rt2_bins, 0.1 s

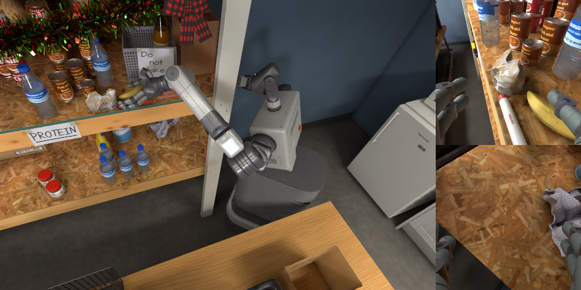R 572 -15 844, 24 51 -83, 96 -3 26, 126, tips 0 -75 146, 12 74 147, -12 74 147. L 675 448 1283, 83 37 -41, 41 -91 0, 98, tips 0 58 146, 12 -57 147, -12 -57 147. Camera 104 1048 1937, 19 -62 -76, -91 -39 10

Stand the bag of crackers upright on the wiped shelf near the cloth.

0 128 128 128 128 128 128 0 128 128 128 128 128 128 128 128 128 131 129 127 127 130 128 58 128 128 128 128 128 128 128 128 128
